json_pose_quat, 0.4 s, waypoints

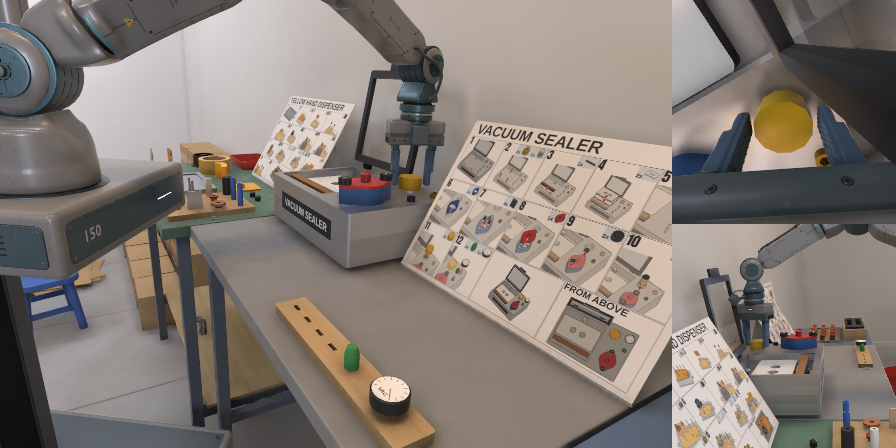R 613 328 136, 0 -1 -100, 98 20 0, 57. Camera 560 -583 337, -10 94 -32, 99 12 3
{"arm": {"position": [0.613, 0.328, 0.136], "rotation": [0.001, 0.631, 0.776, -0.003], "gripper": 0.057}}

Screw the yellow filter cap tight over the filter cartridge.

{"arm": {"position": [0.613, 0.328, 0.135], "rotation": [0.002, 0.430, 0.903, -0.001], "gripper": 0.017}}
